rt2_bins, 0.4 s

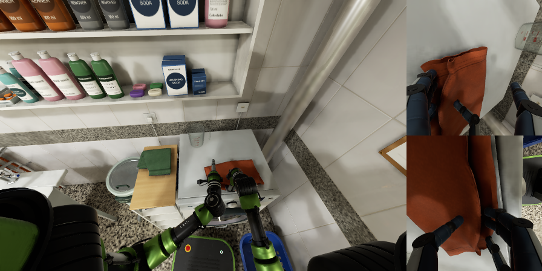R 445 -114 901, 14 17 -98, -99 1 -14, 37, tips 0 -28 145, 12 26 147, -12 26 146. L 471 -27 940, 64 -4 -77, 76 14 63, 126, tips 0 75 145, 12 -74 147, -12 -74 146. Base. Head 5 48. Camera 110 6 1674, 66 6 -74, 9 -100 0

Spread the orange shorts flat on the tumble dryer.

0 128 128 128 128 128 128 197 128 131 128 128 124 129 128 124 128 128 128 128 128 128 128 0 128 128 128 128 128 128 128 128 128 128 128 128 128 128
